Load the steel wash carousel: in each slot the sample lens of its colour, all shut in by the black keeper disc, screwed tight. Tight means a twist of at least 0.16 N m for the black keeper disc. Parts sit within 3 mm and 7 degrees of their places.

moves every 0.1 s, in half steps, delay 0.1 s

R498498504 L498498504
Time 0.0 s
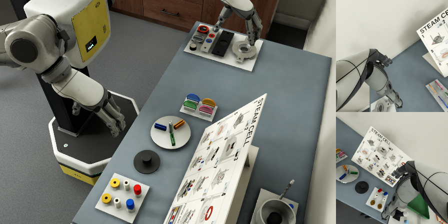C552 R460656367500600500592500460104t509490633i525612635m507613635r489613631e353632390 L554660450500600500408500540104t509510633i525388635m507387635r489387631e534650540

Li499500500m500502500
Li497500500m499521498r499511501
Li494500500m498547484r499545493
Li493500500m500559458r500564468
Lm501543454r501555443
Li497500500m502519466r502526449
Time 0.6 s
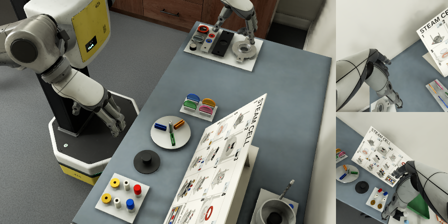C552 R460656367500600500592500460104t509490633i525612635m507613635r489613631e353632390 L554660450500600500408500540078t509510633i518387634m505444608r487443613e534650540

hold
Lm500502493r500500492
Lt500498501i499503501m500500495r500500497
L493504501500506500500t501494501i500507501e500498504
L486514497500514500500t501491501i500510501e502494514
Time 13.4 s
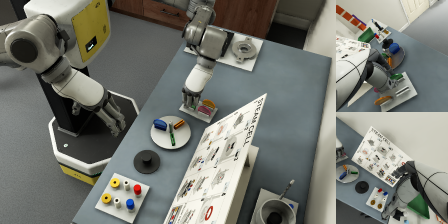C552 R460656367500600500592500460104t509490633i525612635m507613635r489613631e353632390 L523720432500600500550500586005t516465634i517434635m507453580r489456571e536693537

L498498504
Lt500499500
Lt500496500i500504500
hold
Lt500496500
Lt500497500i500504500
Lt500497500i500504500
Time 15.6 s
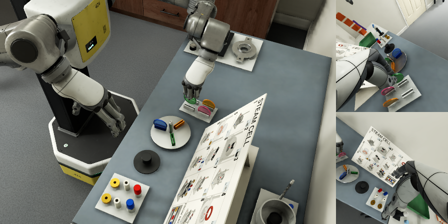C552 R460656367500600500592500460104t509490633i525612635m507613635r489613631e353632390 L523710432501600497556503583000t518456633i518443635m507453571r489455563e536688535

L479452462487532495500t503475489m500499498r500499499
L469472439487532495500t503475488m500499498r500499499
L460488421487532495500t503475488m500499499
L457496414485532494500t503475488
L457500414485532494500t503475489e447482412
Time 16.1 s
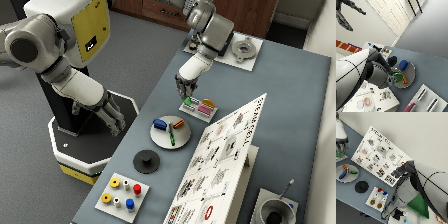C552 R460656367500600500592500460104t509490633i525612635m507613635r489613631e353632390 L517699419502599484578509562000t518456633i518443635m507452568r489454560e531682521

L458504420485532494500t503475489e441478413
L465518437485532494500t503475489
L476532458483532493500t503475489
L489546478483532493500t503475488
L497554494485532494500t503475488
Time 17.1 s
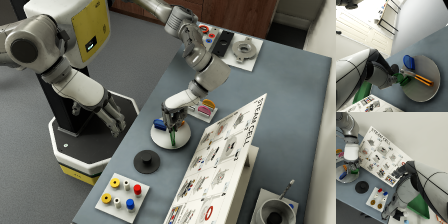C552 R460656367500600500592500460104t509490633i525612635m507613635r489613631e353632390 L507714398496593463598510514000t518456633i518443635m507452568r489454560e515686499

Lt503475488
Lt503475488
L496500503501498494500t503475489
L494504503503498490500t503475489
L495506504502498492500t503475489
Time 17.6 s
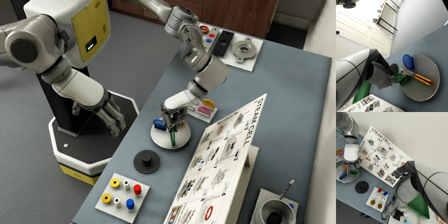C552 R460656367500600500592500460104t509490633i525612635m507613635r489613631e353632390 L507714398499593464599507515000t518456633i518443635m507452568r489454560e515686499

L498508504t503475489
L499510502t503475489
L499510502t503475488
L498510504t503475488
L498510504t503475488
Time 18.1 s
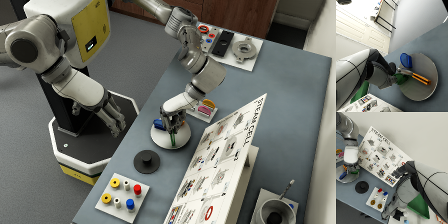C552 R460656367500600500592500460104t509490633i525612635m507613635r489613631e353632390 L507717398501593464599505516000t518456633i518443635m507452568r489454560e515687500

L498510504t503475489
L498508504t503475489
L498504504t503475489
Lt503475489
Lt503475489
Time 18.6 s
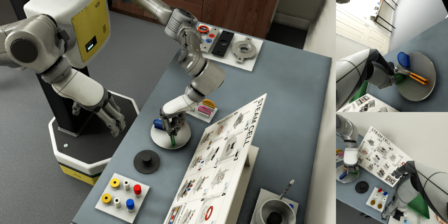C552 R460656367500600500592500460104t509490633i525612635m507613635r489613631e353632390 L507719398501593464599505516000t517456634i518443635m507452568r489454560e515689500

Lt503475489
Lt502481492i504519491
Lt501493498i501507498
Lt500501500i500499500
hold
Lt500501500
Li500500499
Lt500502500i500497500
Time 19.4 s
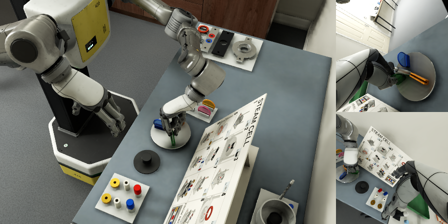C552 R460656367500600500592500460104t509490633i525612635m507613635r489613631e353632390 L507719398501593464599505516000t517459634i518441635m507452568r489454560e515689500

Lt499505500i499494500m500501503r500501503
Lt499506500i499493500m500503505r500502506
Li499496500m500501507r500503507
L498496504m500500504r500502507
L498478504504492502500m500500503r500501505
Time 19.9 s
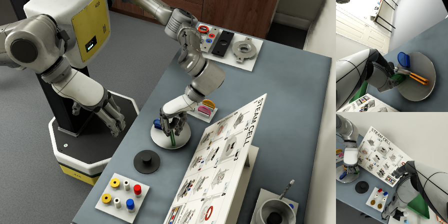C552 R460656367500600500592500460104t509490633i525612635m507613635r489613631e353632390 L507719398501593464599505516004t516464634i517434635m507454574r489456566e515689500

L500456504505484503500m500500502r500500504
L503436506509476505500m499500502e507458504
L509430514511470506500m499500502
L529444531512466506500m500500502
L545466548512466506500m500500502
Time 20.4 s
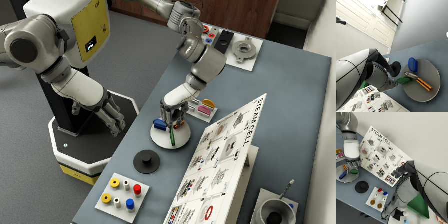C552 R460656367500600500592500460104t509490633i525612635m507613635r489613631e353632390 L508707400504596472594506535004t516465634i517434635m507454577r489457571e517682502

L560486563512466506500m500500502
L565496570512466506500m500499502
L567498571513468509500m500499502
L567498571513468509500e536496561
L567498571514466507500e533492562
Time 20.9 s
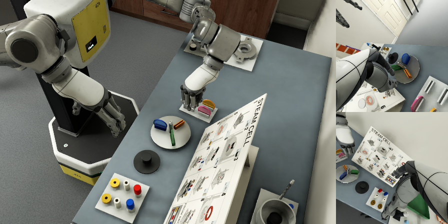C552 R460656367500600500592500460104t509490633i525612635m507613635r489613631e353632390 L525704416504599485578506562005t516465634i517434635m507453580r489457571e528682517

L566500568513466505500e527500557
L557510559512466506500e521508547
L545522548512468506500
L525532529511474506500
L510530512509480505500
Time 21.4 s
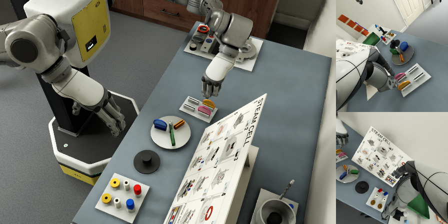C552 R460656367500600500592500460104t509490633i525612635m507613635r489613631e353632390 L540707432501600497556502583005t516465634i517435635m507453580r489457571e536683532

L501520503
hold
hold
hold
L498514504
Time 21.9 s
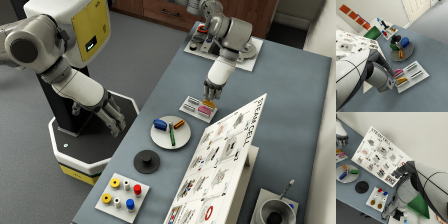C552 R460656367500600500592500460104t509490633i525612635m507613635r489613631e353632390 L540711432500600500550500586005t516465634i517435635m507453580r489457571e536685534

L498532504501500498500
L499542502
L499538502
L498522504
L498506504498500499500
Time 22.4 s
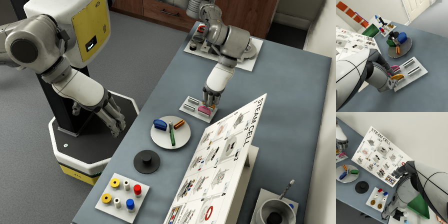C552 R460656367500600500592500460104t509490633i525612635m507613635r489613631e353632390 L540720432500600501550499586005t516465634i517435635m507453580r489457571e536690534

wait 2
Lt500499500
Lt500496500i500503500
hold
Li500503500
Lt500497500i500504500
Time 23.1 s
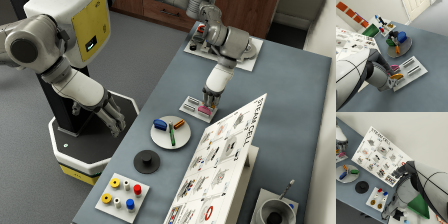C552 R460656367500600500592500460104t509490633i525612635m507613635r489613631e353632390 L540720432500600500550500586001t516462634i517436635m507453580r489457571e536691535

Lt500497500
Lt500497500i500504500
Lt500497500i500504500
Lt501497500i501504500
Lt500497499i501504499
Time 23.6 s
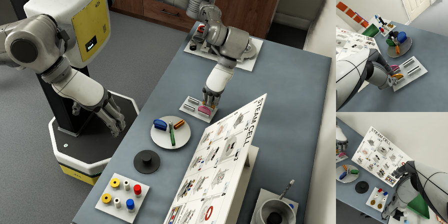C552 R460656367500600500592500460104t509490633i525612635m507613635r489613631e353632390 L540720432500600500550500586000t517458634i517441636m507453580r489457571e536691535

Lt501486495i502514494m500500497r500499498
Lt502476490i504523489r500500497
Lt503473488i505525487m500500496r500500497
L499496502t503473488i505525487m500500497r500500497
L499492502t503474488m500500497r500500497
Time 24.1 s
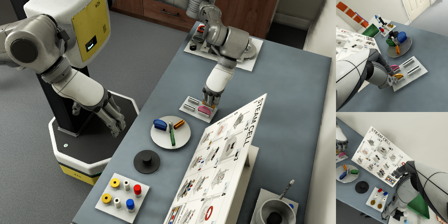C552 R460656367500600500592500460104t509490633i525612635m507613635r489613631e353632390 L540720432500600500550500586000t517456634i518443635m507453577r489457568e536691535

L498480504t503474488m500500497r500500497
L498470504500498500500t503474488m500500497r500500497
L498454504498490499500t503474488m500500497r500499497
L498442504498478499500t503474488m500500497r500499497
L496436503498470499500t503474488m500500497r500499497e507464513
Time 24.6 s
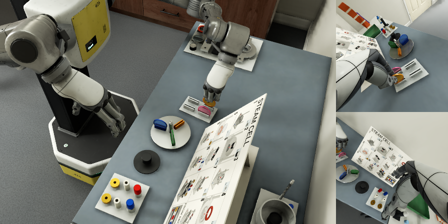C552 R460656367500600500592500460104t509490633i525612635m507613635r489613631e353632390 L540713432501600499546500589000t517456634i518443635m507453572r489456564e537686536

L494438499497466501500t503474488m500500497e506462514
L484448492496464500500t503474488m500499497r500499498e503470506
L474460484496462500500t503474488r500498499e501480498
L457476473496464500500t503474488
L446488465496464500500t503474488
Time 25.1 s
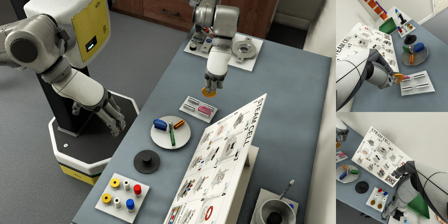C552 R460656367500600500592500460104t509490633i525612635m507613635r489613631e353632390 L537700430501600498519502598000t517456634i518443635m507452568r489454560e538680538

L440494460496464500500t503474488
L438498459496464498500t503474488
L436500458496464498500t503474488
L438500459496464500500t503474488
L446508465496464500500t503474488
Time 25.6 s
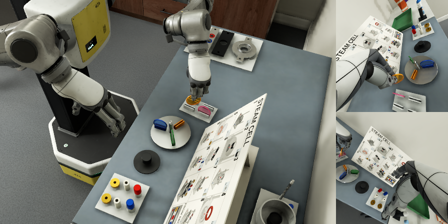C552 R460656367500600500592500460104t509490633i525612635m507613635r489613631e353632390 L521699418503600495483505598000t517456634i518443635m507451568r489453560e533678527

L457518473496464500500t503474488
L471528483496464500500t503474488
L484532492496464498500t503474488
L492540498498462499500t503474488
L495544502497464501500t503474488
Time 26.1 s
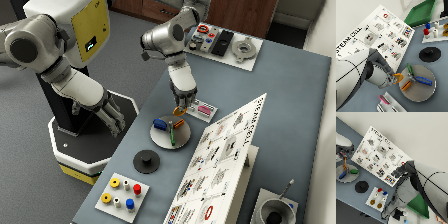C552 R460656367500600500592500460104t509490633i525612635m507613635r489613631e353632390 L513705412505600493452508587000t517456634i518443635m507451568r489453560e529682518

L496538503498472499500t503474488
L498526504498480499500t503474488
L499512502498488499500t503474488
L499504502t503474488
L498498504501500498500t503474488
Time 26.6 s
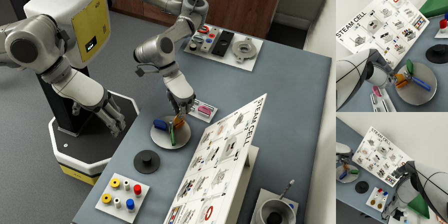C552 R460656367500600500592500460104t509490633i525612635m507613635r489613631e353632390 L513713412506600492435510576000t517456634i518443635m507451568r489453560e527686516

Lt503474488
L499498502t503474488
L502500501504500505500t503474488
L503504504510502507500t503474488
L501506503508502506500t503474488
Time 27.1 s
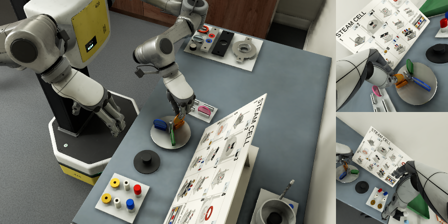C552 R460656367500600500592500460104t509490633i525612635m507613635r489613631e353632390 L513713412504600495435507576000t517456634i518443635m507451568r489453560e527686515

L499508502t503474488
L499508502t503474488
L500510504t503474488
L500510504t503474488
L501510503t503474488
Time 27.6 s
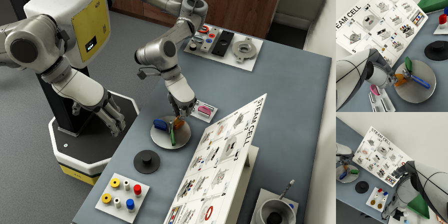C552 R460656367500600500592500460104t509490633i525612635m507613635r489613631e353632390 L513716412502600498436503577000t517456634i518443635m507451568r489453560e527687515

L499510502t503474488e500500500
L498510504t503474488
L498504504t503474488
Lt503474488
Lt503474488
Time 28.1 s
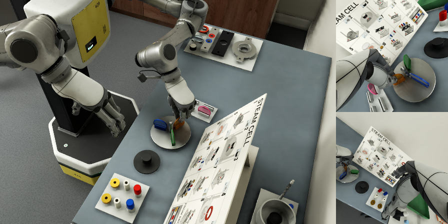C552 R460656367500600500592500460104t509490633i525612635m507613635r489613631e353632390 L513719412502600498436503577000t517456634i518443635m507451568r489453560e527687516

Lt503474488
Lt502480491i503519491
Lt501493498i501507498
Lt500501500i499500500
Li498500499
Lt500501500i499500499
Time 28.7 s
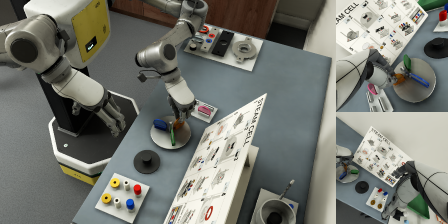C552 R460656367500600500592500460104t509490633i525612635m507613635r489613631e353632390 L513719412503600498436503577000t517457634i519442636m507451568r489453560e527687516

hold
Lt500502500i500498500
Lt499507500i499493500m500501503r500501503
Lt498513500i499487500m500501505r500501506
Lt498513500i499486500m500501508
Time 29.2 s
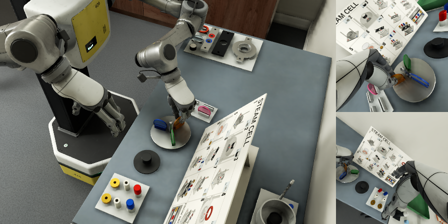C552 R460656367500600500592500460104t509490633i525612635m507613635r489613631e353632390 L513719412502600498436503577000t517460634i518439635m507452568r489453561e527687516

Lt498512500i499488500m500501507r500501506
Lt498510500i499490500m500499504r500502505
Lt499508500i500492500m500500502r500502504
Lm500500502
Lm500501503r500500501
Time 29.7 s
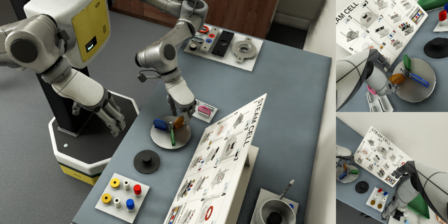C552 R460656367500600500592500460104t509490633i525612635m507613635r489613631e353632390 L513719412502600498436503577025t514478634i516420635m507452577r489456570e527687516

Lr500500501
L499494502
L499476502
L497454501500504500500
L488434489500508500500
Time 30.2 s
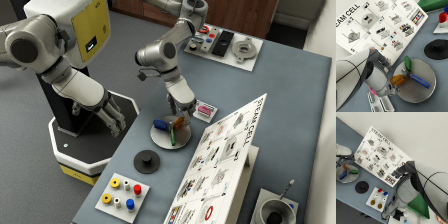C552 R460656367500600500592500460104t509490633i525612635m507613635r489613631e353632390 L513716412503600498436503577028t513480634i517418635m507453580r489456571e527686515

L475426474502510501500
L456448450502510501500
L443476432502510501500
L435494421500510500500
L433496420497510501500e437480431
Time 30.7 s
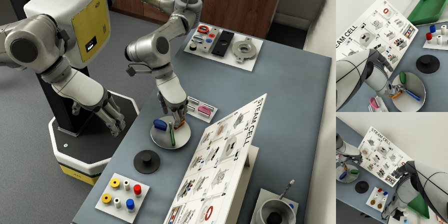C552 R460656367500600500592500460104t509490633i525612635m507613635r489613631e353632390 L501704398501600500444501583028t513480634i517418635m507453580r489456571e517676501

L433498420497510501500e431466433
L434502423499510502500e428450440
L444524435500512500500e436456453
L458544451498512499500e453474469
L478550473497508501500e474488484
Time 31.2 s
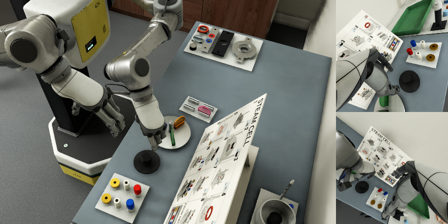C552 R460656367500600500592500460104t509490633i525612635m507613635r489613631e353632390 L487708380501600501452499588028t513480634i517418635m507453580r489456571e503667489

L493542492497506501500e491492495
L501524503e500498500
hold
hold
L498498504
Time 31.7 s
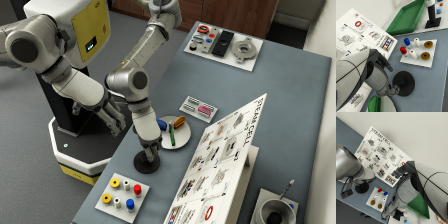C552 R460656367500600500592500460104t509490633i525612635m507613635r489613631e353632390 L486715378500600500455500589028t513480634i517418635m507453580r489456571e500665488

L498502504
L499518502e495500497
L499538502e493496496
L499548502e493500496
L499546502497500501500e494502495
L499528502e495500497
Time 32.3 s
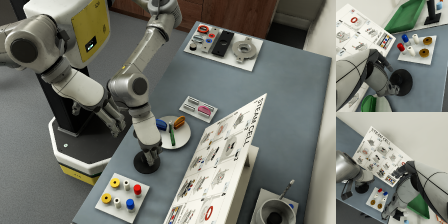C552 R460656367500600500592500460104t509490633i525612635m507613635r489613631e353632390 L486722378500600500455500589028t513480634i517418635m507453580r489456571e500664487

hold
hold
hold
Lt501496500i500502500
Lt501495500i500504500
hold
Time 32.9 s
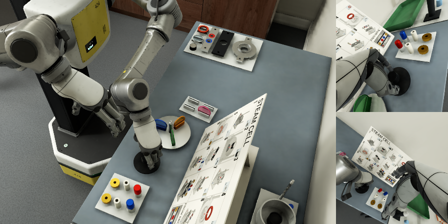C552 R460656367500600500592500460104t509490633i525612635m507613635r489613631e353633390 L486726378500600499455501589026t514479634i517419635m507453580r489456571e500664487

Lt501496500i500503500
Lt501496500i500503500
Li499503500
Lt500497500i499503500
Lt501496500i500503500
Li500504500
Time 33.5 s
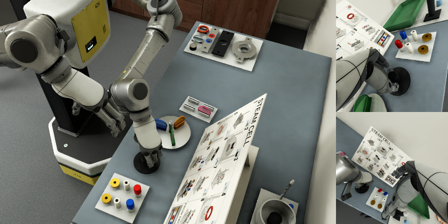C552 R460656367500600500592500460104t509490633i525612635m507613635r489613631e353633390 L486726378500600499455501589017t515472634i516425635m507453580r489456571e500664487

Lt500499500
L500490504t500497499
L498478504t501489497i502510497m500500498r500500497e487470495
L499454502t502481495i503517495m500500496e477440497
L499424502t502481495i503518495r500500497e471426499
L503404508t501481495m500500497r500500497e481436506
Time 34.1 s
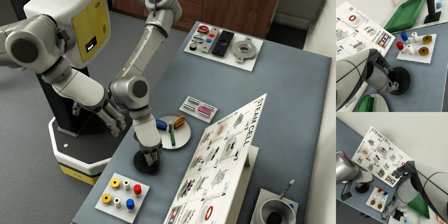C552 R460656367500600500592500460104t509490633i525612635m507613635r489613631e353632390 L486722378500600499455501589013t515470634i517427635m507453578r489456569e498657488

L504394513t502481495i502518495m500500497r500500497e489444512
L520412535502500501500t502482495m500500497r500500497e514452530
L541442564t502482495m500500497r500499497e545458553
L559472587t501482495m500500497r500499497e569468572
L566488598t501482495m500500497r500499497e578484584
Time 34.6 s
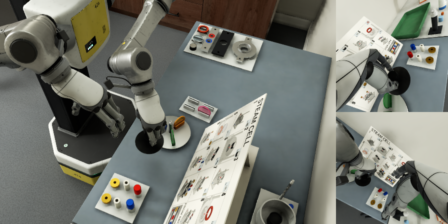C552 R460656367500600500592500460104t509490633i525612635m507613635r489613631e353632390 L490700384500600499455500589013t515469634i517427635m507453573r489456565e500642495

L561504595t502482495m500500497r500499497e575504577
L554520582t502482495m500499497
L538530558t502482495r500499498
L517532532t502482495m500499499r500499499
L503524511503500499500t502482495m500499499
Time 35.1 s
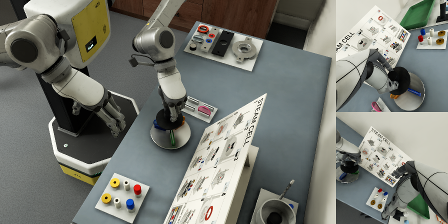C552 R460656367500600500592500460104t509490633i525612635m507613635r489613631e353632390 L505703406500600499455501589013t515469634i517427635m507452568r489454560e519642515

L500512504t502482495
Lt502482495
Lt502482495
Lt502482495
L501498503499500502500t502482495
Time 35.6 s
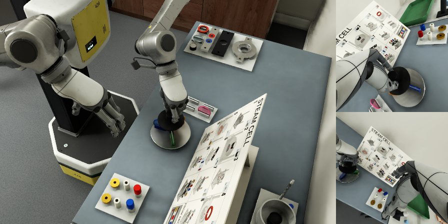C552 R460656367500600500592500460104t509490633i525612635m507613635r489613631e353632390 L505706406500600500455500589013t515469634i517427635m507451567r489454560e519643515

L503502504496500503500t502482495
L503508506494502503500t502482495
L502510505t502482495
L500510504t502482495
L496510503t502482495
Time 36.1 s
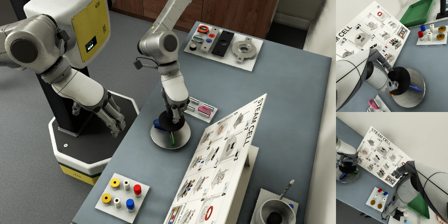C552 R460656367500600500592500460104t509490633i525612635m507613635r489613631e353632390 L506707407498600497456501590013t515469634i517427635m507451567r489454560e521645517

L496510503t502482495
Lt502482495
Lt502482495
Lt502482495
Lt502482495
L501500503500520500500t502482495
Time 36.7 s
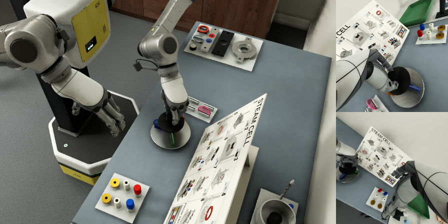C552 R460656367500600500592500460104t509490633i525612635m507613635r489613631e353632390 L505709406498600497456501590013t515469634i517427635m507451567r489454560e522646517

L501500503500556500500t502482495
L501500503500584500500t502482495
L503500504500594500500t502482495
L501500503499578502500t502482495
L501498503499542502500t502483495e504528493
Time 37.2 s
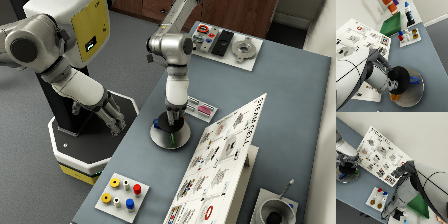C552 R460656367500600500592500460104t509490633i525612635m507613635r489613631e353632390 L506709406498600499505501600013t515468634i517426635m507451567r489454560e525652519

Lt502483495
L498500504t502483494
Lt502483494
Lt501490497i501511497
L501500503501500498500t500499500i500501500
L501500503504500497500t500501500i500499500
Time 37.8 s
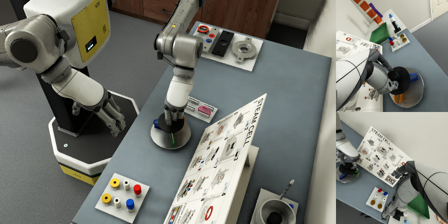C552 R460656367500600500592500460104t509490633i525612635m507613635r489613631e353632390 L506709406497600499523501597013t515469634i517426635m507451567r489454560e526655519

L501502503505500498500
L502502501505500498500t500501500i501500500
L502502501504500497500t500501500i500499500
L499500502504500497500t499505500i500496500
L499500502504500497500t498510500i499491500m500501505r500502505
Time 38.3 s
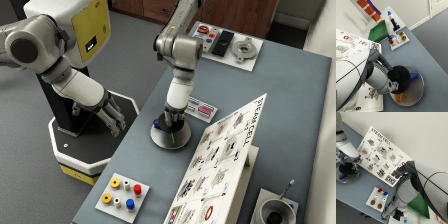C552 R460656367500600500592500460104t509490633i525612635m507613635r489613631e353632390 L506710406499600503523497597017t515470634i517424635m507451567r489454560e525654517

L499498502504500497500t498512500i499490500m500501506r500503507
L499500502504500497500i500494500m499499508r500503507
L499500502504500497500i500499500m499500507r500501506
L499500502504500497500m500500506r500500504
L499498502504500497500m500501504
